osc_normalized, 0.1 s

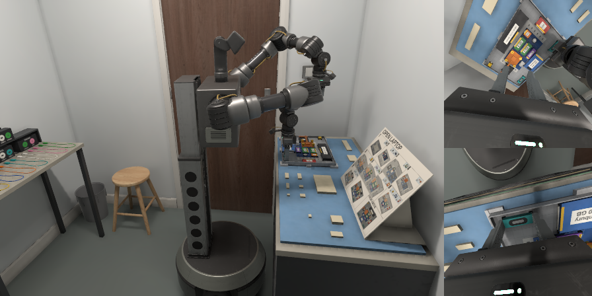R 381 53 845, 0 0 -100, 6 100 0, 59. L 537 161 1123, 0 1 -100, -93 -37 -1, 38. Base. Camera 191 -1345 1509, -10 91 -40, 99 9 -4

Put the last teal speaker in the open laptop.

[0.000, 0.002, 0.000, 0.000, 0.000, 0.000, -0.25, 0.000, 0.000, 0.000, 0.000, 0.000, 0.000, 0.32, 0.000, 0.000, 0.000]
